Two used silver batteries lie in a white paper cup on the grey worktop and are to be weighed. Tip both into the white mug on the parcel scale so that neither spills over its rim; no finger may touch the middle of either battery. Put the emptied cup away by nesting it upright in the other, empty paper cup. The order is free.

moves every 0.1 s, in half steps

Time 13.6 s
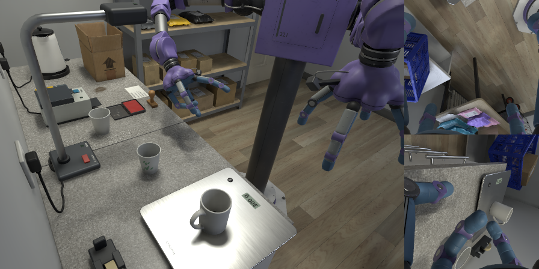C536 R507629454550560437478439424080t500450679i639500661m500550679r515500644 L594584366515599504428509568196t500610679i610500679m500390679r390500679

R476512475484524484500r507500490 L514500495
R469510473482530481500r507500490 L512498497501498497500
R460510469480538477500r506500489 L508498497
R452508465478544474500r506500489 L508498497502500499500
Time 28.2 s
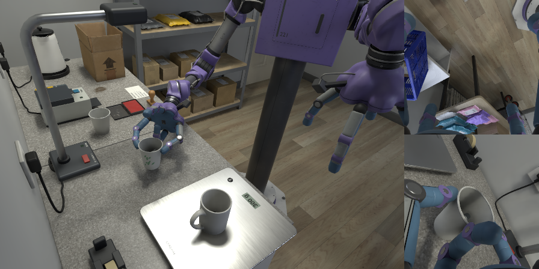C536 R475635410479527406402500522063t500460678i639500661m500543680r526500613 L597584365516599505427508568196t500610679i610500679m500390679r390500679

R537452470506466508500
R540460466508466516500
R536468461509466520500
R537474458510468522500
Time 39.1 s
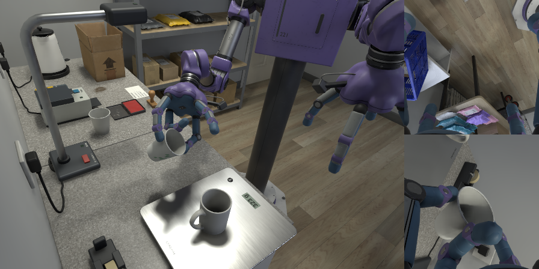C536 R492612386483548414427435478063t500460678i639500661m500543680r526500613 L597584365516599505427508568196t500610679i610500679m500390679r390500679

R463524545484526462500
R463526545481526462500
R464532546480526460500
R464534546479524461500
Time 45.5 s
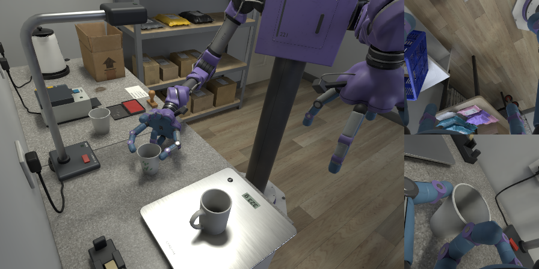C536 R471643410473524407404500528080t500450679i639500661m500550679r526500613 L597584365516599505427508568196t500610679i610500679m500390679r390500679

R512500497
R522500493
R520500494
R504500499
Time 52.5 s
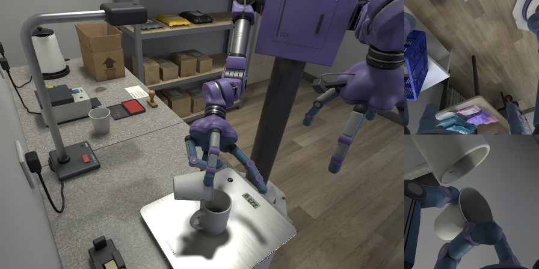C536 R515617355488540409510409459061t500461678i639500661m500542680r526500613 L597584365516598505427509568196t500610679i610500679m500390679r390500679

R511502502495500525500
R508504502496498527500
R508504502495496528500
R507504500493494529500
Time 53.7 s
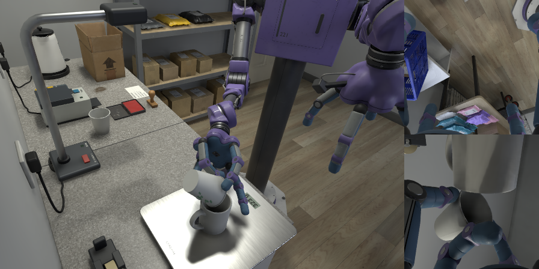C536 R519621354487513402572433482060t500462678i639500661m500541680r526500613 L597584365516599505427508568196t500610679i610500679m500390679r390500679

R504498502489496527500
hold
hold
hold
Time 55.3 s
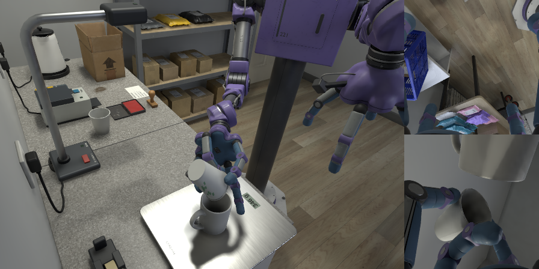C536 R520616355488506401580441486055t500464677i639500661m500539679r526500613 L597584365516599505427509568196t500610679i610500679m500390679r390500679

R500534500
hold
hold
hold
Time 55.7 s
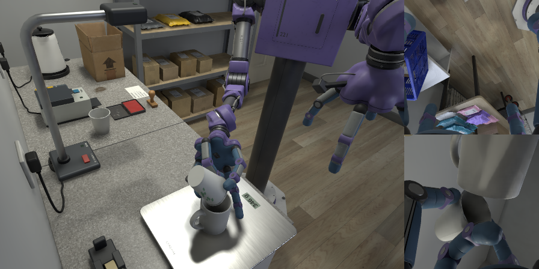C536 R520620355488506401580441486055t500464677i639500661m500538679r526500613 L597584365516599505427509568196t500610679i610500679m500390679r390500679

R492492503494502487500
R486480507488504475500
R478472510480506463500
R472466512474506455500
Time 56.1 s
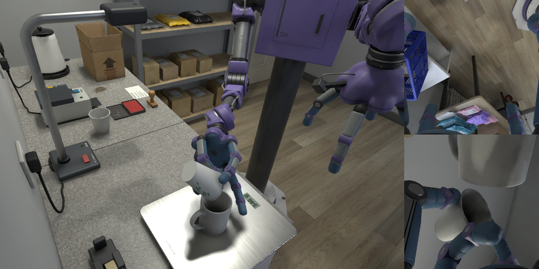C536 R517616356486500401569428490054t500464677i639500661m500538679r526500613 L597584365516599505427508568196t500610679i610500679m500390679r390500679

R465464516471508450500
R459462521469508451500
R453464527469510451500
R448468530466510450500
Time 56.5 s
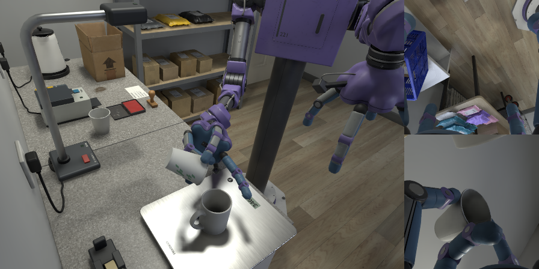C536 R508608360477486404538408505054t500464677i639500661m500538679r526500613 L597584365516599505427508568196t500610679i610500679m500390679r390500679

R443472537466512450500
R436478541467514452500
R423484550467516455500
R412490560466522458500
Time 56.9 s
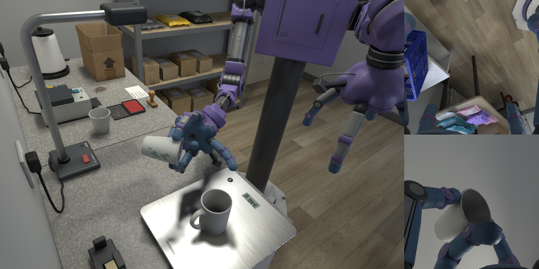C536 R494603369462474411505404526054t500464677i639500661m500538679r526500613 L597584365516599505427508568196t500610679i610500679m500390679r390500679

R405500570471526464500
R400510577478530471500
R400518580487534480500
R402522583494534487500
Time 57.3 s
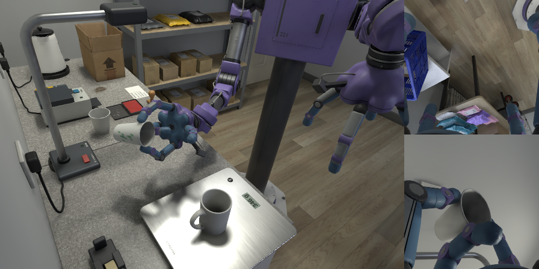C536 R472605385439471426491410542054t500464677i639500661m500538679r526500613 L597584365516599505427508568196t500610679i610500679m500390679r390500679

R405522584499534491500
R405522588502534492500
R409518591502532489500
R411516594501530487500
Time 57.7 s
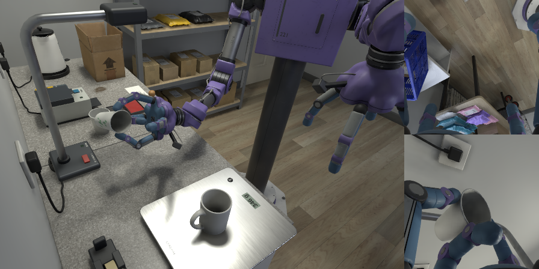C536 R454609401424475439494410544054t500464677i639500661m500538679r526500613 L597584365516599505427508568196t500610679i610500679m500390679r390500679

R413510596494526485500
R415508599488524479500
R417504602479522473500
R422502602471520469500
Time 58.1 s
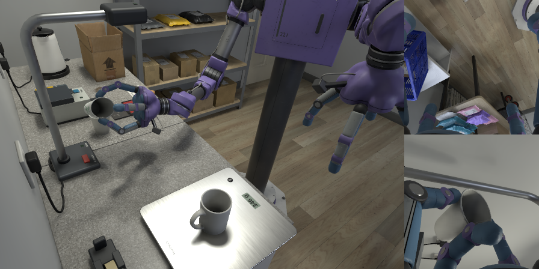C536 R433612425411485456488416553054t500464677i639500661m500538679r526500613 L597584365516599505427508568196t500610679i610500679m500390679r390500679

R433500597464518464500
R444502589458516463500
R457502575455514463500
R466502564454512461500
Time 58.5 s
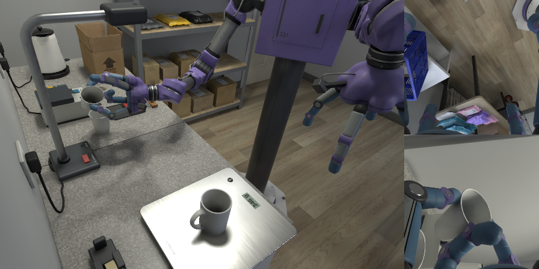C536 R421613444405499468475440576054t500464677i639500661m500538679r526500613 L597584365516599505427508568196t500610679i610500679m500390679r390500679

R479504555454510461500
R488506549454510464500
R495508542456510464500
R501508533459510465500
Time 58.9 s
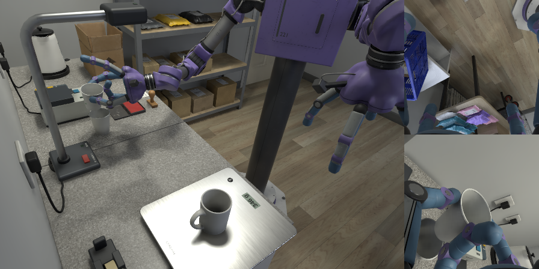C536 R418615455405515472469476592054t500464677i639500661m500538679r526500613 L597584365516599505427508568196t500610679i610500679m500390679r390500679

R505508525465510470500
R507508517475508478500
R504504509487504487500
hold
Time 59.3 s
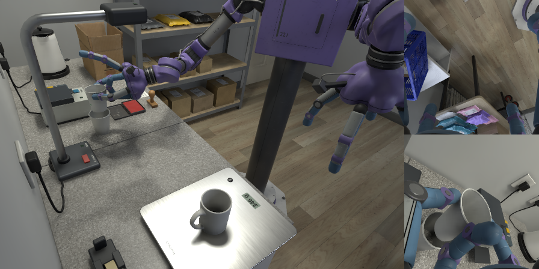C536 R419617459407526473472500596054t500464677i639500661m500538679r526500613 L597584365516599505427508568196t500610679i610500679m500390679r390500679

hold
hold
R497520499499502506500
R496542498496502512500
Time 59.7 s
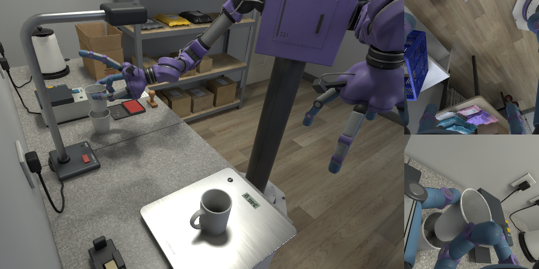C536 R419618459407525473472500596054t500464677i639500661m500538679r526500613 L597584365516599505427509568196t500610679i610500679m500390679r390500679

R496558498498500511500
R499562498
R500556500
R500546500
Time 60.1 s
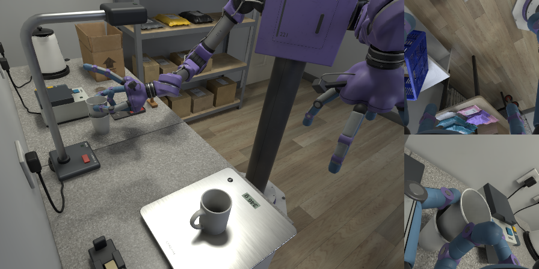C536 R418630458406520473472499596054t500464677i639500661m500538679r526500613 L597584365516598505427509568196t500610679i610500679m500390679r390500679

R500532500
R500522500
hold
R500504500
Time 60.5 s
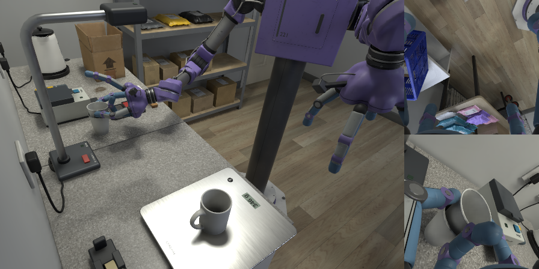C536 R418635458406520473472500596054t500464677i639500661m500538679r526500613 L597584365516598505427509568196t500610679i610500679m500390679r390500679

hold
hold
Rt500488500m500506499r500500501
Rt500489499
Rr500500502
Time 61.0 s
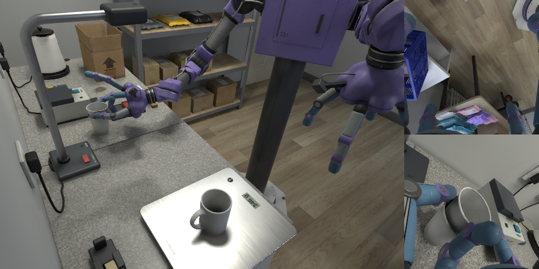C536 R418635458406520473472500596067t500455677i639500661m500542678r526500613 L597584365516599505427509568196t500610679i610500679m500390679r390500679

Rt500485501m500508500r500500501
Rt500487502m500509501
Rm500509501r500500499
Rm500510501
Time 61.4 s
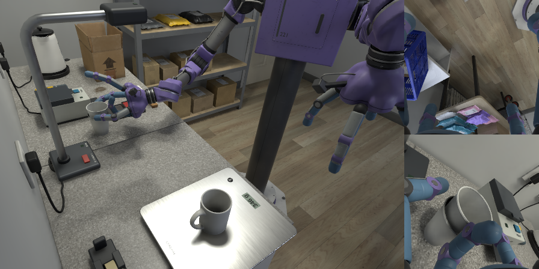C536 R418635458406520473472500596090t500442678i639500661m500551679r526500614 L597584365516599505427509568196t500610679i610500679m500390679r390500679

Rm500509500
Rt500499500m500507500
hold
Rm500502500
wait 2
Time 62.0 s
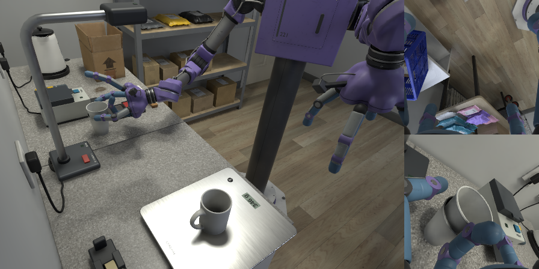C536 R418635458406520473472500596099t500441678i639500661m500559679r526500613 L597584365516599505427509568196t500610679i610500679m500390679r390500679

R524486508
R551470514
R572456521
R579448524
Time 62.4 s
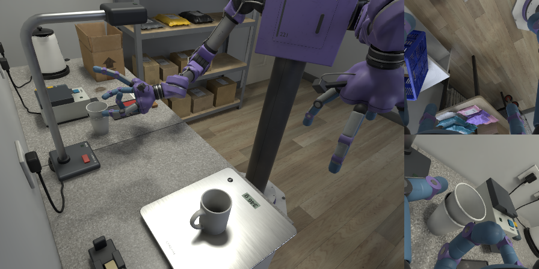C536 R427630461406520473472500596099t500441678i639500661m500559679r526500613 L597584365516599505427508568196t500610679i610500679m500390679r390500679

R579442521
R574442520
R560452517
R545462513
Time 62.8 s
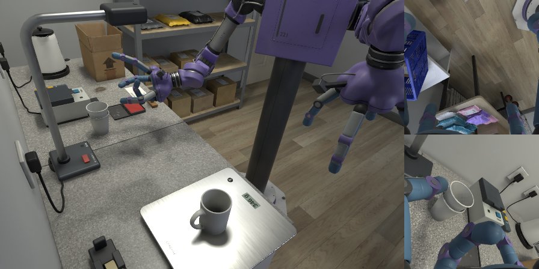C536 R442619465406520472472500596099t500441678i639500661m500559679r526500613 L597584365516598505427508568196t500610679i610500679m500390679r390500679

R523476506
hold
hold
hold
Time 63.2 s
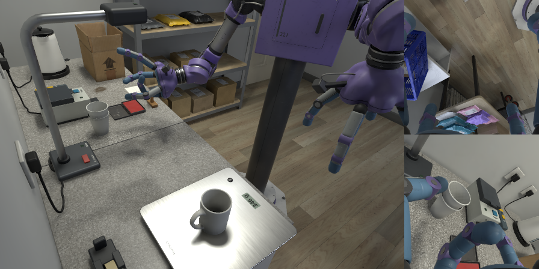C536 R445616466406520473472500596099t500441678i639500661m500559679r526500613 L597584365516598505427509568196t500610679i610500679m500390679r390500679

hold
R500500500
hold
hold
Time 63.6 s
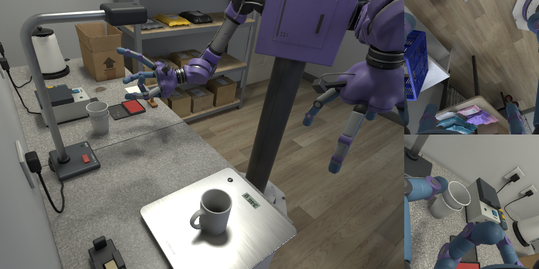C536 R445616466406520473472500596099t500441678i639500661m500559679r526500613 L597584365516599505427509568196t500610679i610500679m500390679r390500679

hold
hold
hold
hold
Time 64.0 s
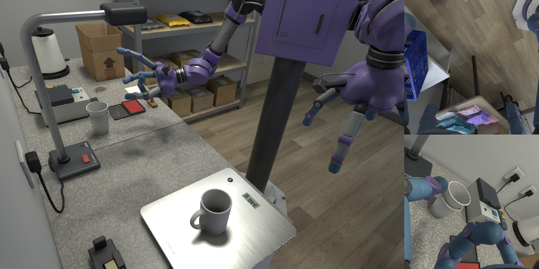C536 R445616466406520473472500596099t500441678i639500661m500559679r526500613 L597584365516599505427509568196t500610679i610500679m500390679r390500679

done
